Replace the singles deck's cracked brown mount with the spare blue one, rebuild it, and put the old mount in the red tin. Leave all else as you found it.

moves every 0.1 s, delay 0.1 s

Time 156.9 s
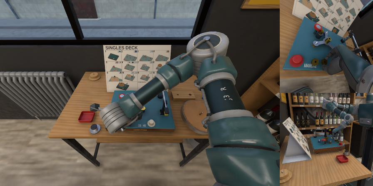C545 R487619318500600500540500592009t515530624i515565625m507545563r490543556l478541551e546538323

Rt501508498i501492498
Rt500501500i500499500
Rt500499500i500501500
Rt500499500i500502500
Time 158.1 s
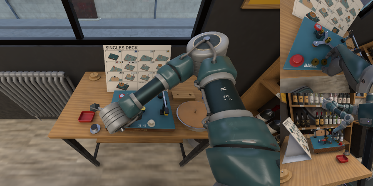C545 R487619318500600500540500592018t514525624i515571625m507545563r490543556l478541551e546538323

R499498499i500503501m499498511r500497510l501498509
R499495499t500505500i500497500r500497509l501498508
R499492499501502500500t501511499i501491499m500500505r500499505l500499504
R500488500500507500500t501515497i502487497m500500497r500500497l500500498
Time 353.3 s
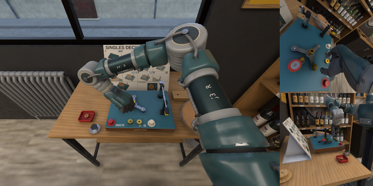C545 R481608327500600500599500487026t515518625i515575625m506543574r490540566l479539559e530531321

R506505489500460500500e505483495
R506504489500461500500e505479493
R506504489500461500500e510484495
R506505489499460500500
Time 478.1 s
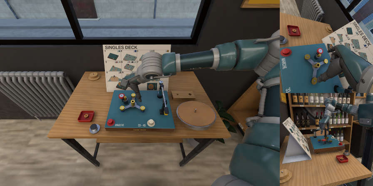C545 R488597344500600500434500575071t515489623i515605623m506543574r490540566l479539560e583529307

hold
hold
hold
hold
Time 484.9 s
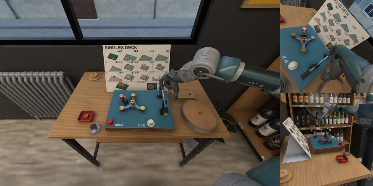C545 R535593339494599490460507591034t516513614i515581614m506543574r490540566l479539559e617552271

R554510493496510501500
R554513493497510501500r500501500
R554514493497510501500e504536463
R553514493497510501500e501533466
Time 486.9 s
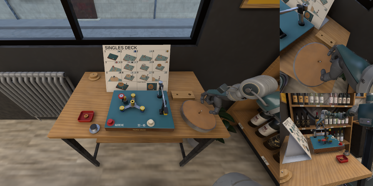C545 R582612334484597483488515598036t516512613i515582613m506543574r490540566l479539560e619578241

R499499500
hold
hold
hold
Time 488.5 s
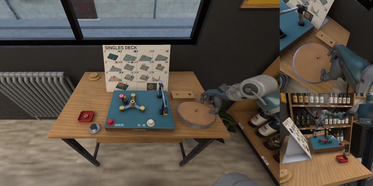C545 R582612334484597483488515598036t516512613i515582613m506543574r490540566l479539560e619578241

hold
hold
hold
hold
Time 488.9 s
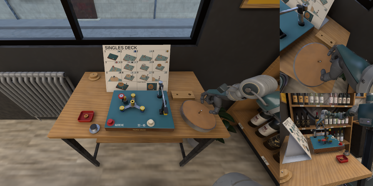C545 R582612334484597483488515598036t516512613i515582613m506543574r490540566l479539560e619578241

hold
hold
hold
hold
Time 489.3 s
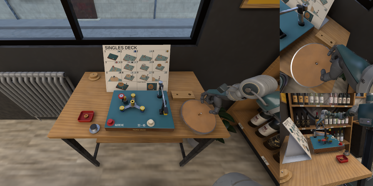C545 R582612334484597483488515598036t516512613i515582613m506543574r490540566l479539560e619578241

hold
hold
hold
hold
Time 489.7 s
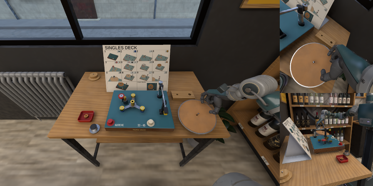C545 R582612334484597483488515598036t516512613i515582613m506543574r490540566l479539560e619578241

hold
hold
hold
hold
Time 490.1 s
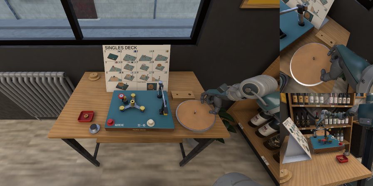C545 R582612334484597483488515598036t516512613i515582613m506543574r490540566l479539560e619578241

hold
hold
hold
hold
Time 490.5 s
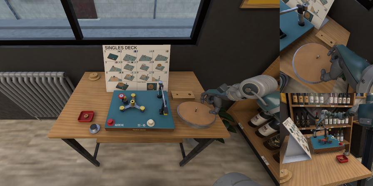C545 R582612334484597483488515598036t516512613i515582613m506543574r490540566l479539560e619578241

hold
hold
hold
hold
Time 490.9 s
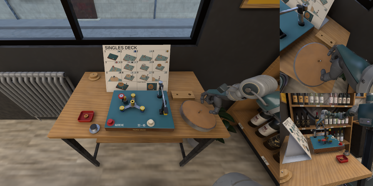C545 R582612334484597483488515598036t516512613i515582613m506543574r490540566l479539560e619578241

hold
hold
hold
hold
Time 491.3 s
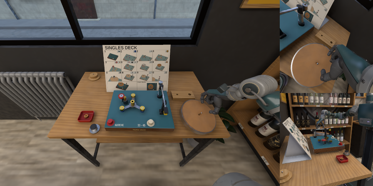C545 R582612334484597483488515598036t516512613i515582613m506543574r490540566l479539560e619578241

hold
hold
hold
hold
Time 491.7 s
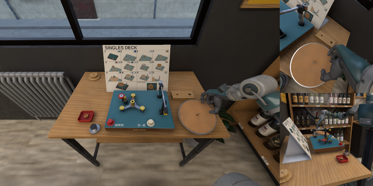C545 R582612334484597483488515598036t516512613i515582613m506543574r490540566l479539560e619578241

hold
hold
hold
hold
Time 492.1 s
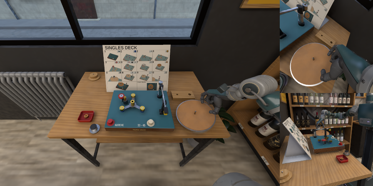C545 R582612334484597483488515598036t516512613i515582613m506543574r490540566l479539560e619578241

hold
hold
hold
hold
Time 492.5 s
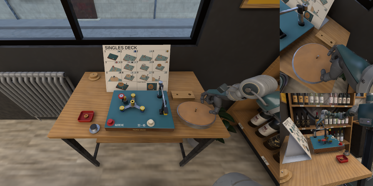C545 R582612334484597483488515598036t516512613i515582613m506543574r490540566l479539560e619578241

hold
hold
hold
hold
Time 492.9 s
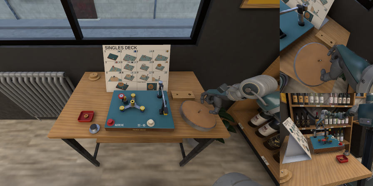C545 R582612334484597483488515598036t516512613i515582613m506543574r490540566l479539560e619578241

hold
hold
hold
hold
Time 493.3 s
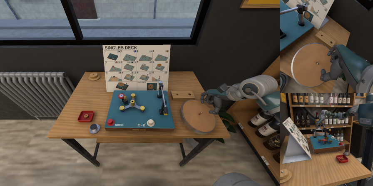C545 R582612334484597483488515598036t516512613i515582613m506543574r490540566l479539560e619578241

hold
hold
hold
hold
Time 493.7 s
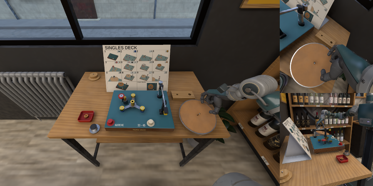C545 R582612334484597483488515598036t516512613i515582613m506543574r490540566l479539560e619578241

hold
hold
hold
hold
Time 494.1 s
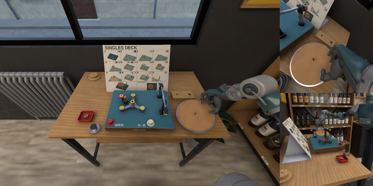C545 R582612334484597483488515598036t516512613i515582613m506543574r490540566l479539560e619578241

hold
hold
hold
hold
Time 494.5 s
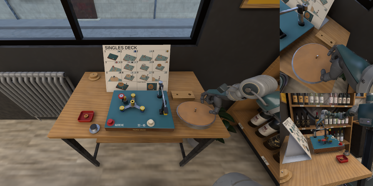C545 R582612334484597483488515598036t516512613i515582613m506543574r490540566l479539560e619578241

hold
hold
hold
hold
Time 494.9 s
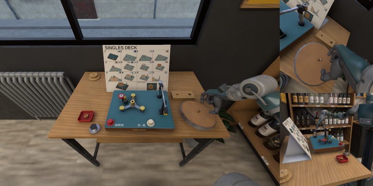C545 R582612334484597483488515598036t516512613i515582613m506543574r490540566l479539560e619578241

R494505498498500499500
R489509496495499498500e503488507
R488511495494499498500e504483508
R489509495495499498500
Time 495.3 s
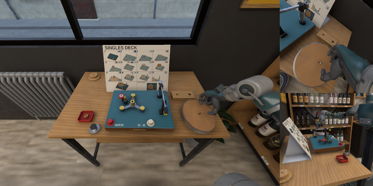C545 R579615333486597479488520597036t516512613i515582613m506543574r490540566l479539560e620573244

R493505497
R497501499
hold
hold
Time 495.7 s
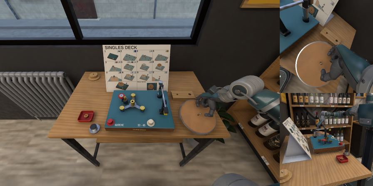C545 R577616332488596475487523596036t516512613i515582613m506543574r490540566l479539560e621571245

hold
hold
hold
hold
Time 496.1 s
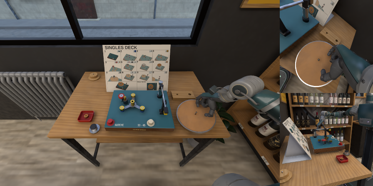C545 R577616332488596475487523596036t516512613i515582613m506543574r490540566l479539560e621571245

hold
hold
hold
hold
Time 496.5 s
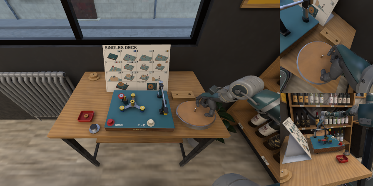C545 R577616332488596475487523597036t516512613i515582613m506543574r490540566l479539560e621572245

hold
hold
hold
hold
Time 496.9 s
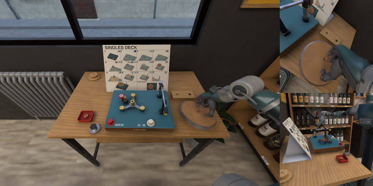C545 R577616332487596475487523597036t516512613i515582613m506543574r490540566l479539560e621572245

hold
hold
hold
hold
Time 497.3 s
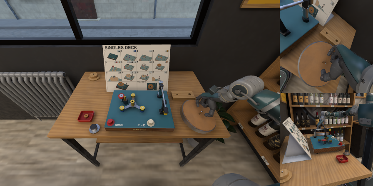C545 R577616332487596475487523597036t516512613i515582613m506543574r490540566l479539560e621572245

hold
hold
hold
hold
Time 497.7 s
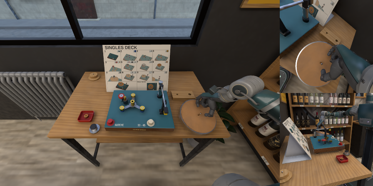C545 R577616332488596475487523597036t516512613i515582613m506543574r490540566l479539560e621572245

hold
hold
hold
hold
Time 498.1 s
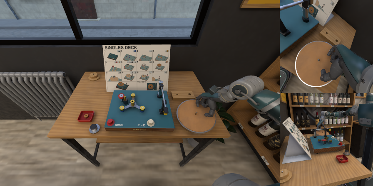C545 R577616332488596475487523597036t516512613i515582613m506543574r490540566l479539560e621572245

R499501499
R499504499
R499505499
R499505499
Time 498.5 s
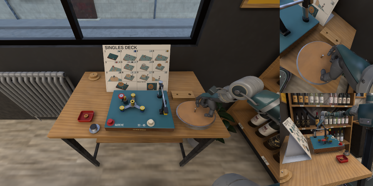C545 R577618332487596475487523597036t516512613i515582613m506543574r490540566l479539560e621571245

R500505499e501495499
R500505499e501492500
R499504499
R499504499
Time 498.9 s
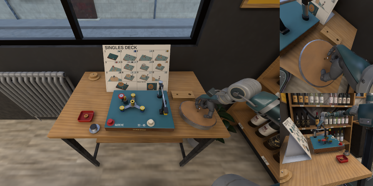C545 R577620332487596475488523596036t516512613i515582613m506543574r490540566l479539560e621569245

R499503499
R499499499
R499498499
hold
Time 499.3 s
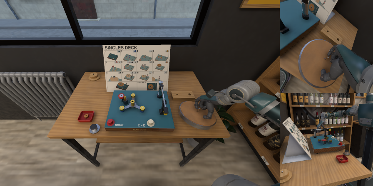C545 R577621332487596476488523597036t516512613i515582613m506543574r490540566l479539560e621569245

hold
hold
hold
hold
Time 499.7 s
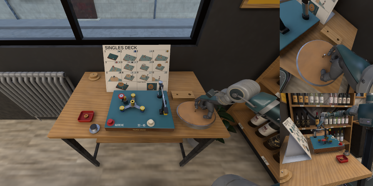C545 R577621332487596475488523597036t516512613i515582613m506543574r490540566l479539560e621569245

hold
Rt500503495i500497495
Rt501509494i501491494
Rt501511495i501488496
Rt501511498i501490499
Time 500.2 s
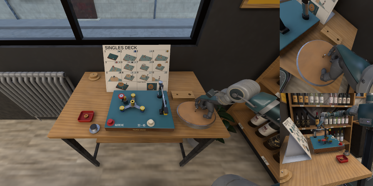C545 R577621332487596475488523597027t516517608i516576608m506543574r490540566l479539560e621569245

Rt501510499
Ri501495500
Rt500495500i501498499
Rt500498499i501493498m500500498r500500498l500501498
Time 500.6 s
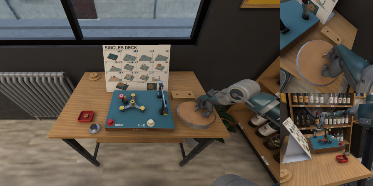C545 R577621332487596475487523597011t517529606i517567608m506543574r490540566l479539560e621569245

Rt500499500i500498500m501500500r499500500l499500500
Rt501503500m500500501
Rt501503500r500500501l500500501
Rt500504498i500496498m500500499r500500499l501500499
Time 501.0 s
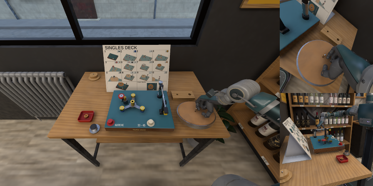C545 R577621332487596475487523597012t517527606i518565608m506543574r490540566l478539560e621569245

Rt500502500i500500499m500501500r501500500l501500500
R499499499i500501500
R499497499m500500501r500500501
R499492499
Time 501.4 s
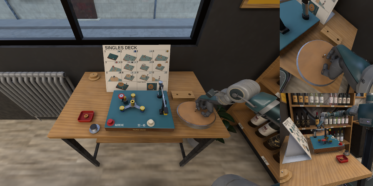C545 R577620332487596475488523597010t518529606i518565607m506544574r491540566l479539559e621569245

R499487499
R499482499
R499481500500500499500
R497483502501500497500
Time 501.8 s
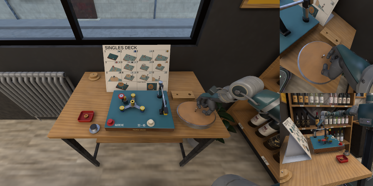C545 R577615332488596476488523597010t518529606i518565607m506543574r490540566l479539560e621569245

R494488504501500494500
R492494506501499492500
R489499508502498490500
R489502509502499490500
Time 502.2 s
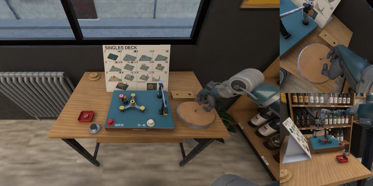C545 R575611334497597477489522597010t518529606i518565607m506543574r490540566l479539560e621565251

R490503508502499491500
R494507504502499493500
R497509500
R498506499501500499500
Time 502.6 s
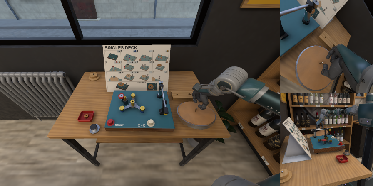C545 R572613337509598480490521597010t518529606i518565607m506543574r490540566l479539560e621562256

hold
hold
hold
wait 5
R501505498499500500500t500503500i500497500
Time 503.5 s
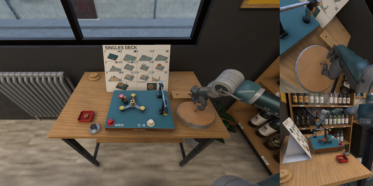C545 R572614337509598480490521597010t518529606i518565607m506543574r490540566l479539560e621562256

R503510497499500501500t500505500i500495500
R503514496
R502514495500500501500i501495500
R500512496i501495500
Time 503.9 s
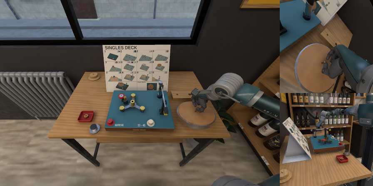C545 R573620336508597479490522597002t518534606i518560608m506543574r490540566l479539560e621562255

R500509497t500501500i501495500
R500505498t500502500i500495500
Rt500503500i500495500
Rt500499500i500499500
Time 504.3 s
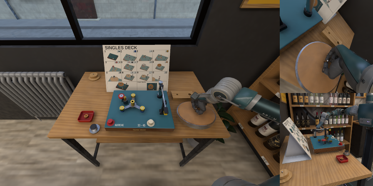C545 R574622336507598479490522597000t518535607i519555608m506543574r490540566l479539560e621562254

R499500498t500501498i500498498m500500499r500500499l500500499
Rt501503497i501497497m500500497r500500497l500500497
hold
Rt500504499i500497499m500500497r500500497l501500497
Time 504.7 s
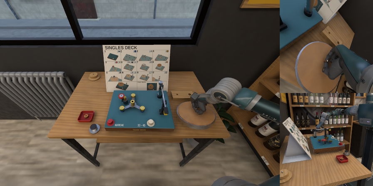C545 R573623335507598479490522597000t518536605i519554607m506543572r490540564l479539557e621562254

Rt500503499m500500497r500500497l501501498
Rt500506498i501494498m500500497r500500497l501501498
Rt502514492i503486491m500500497l500501498
Rt503523485i505479484m500500497r500501498
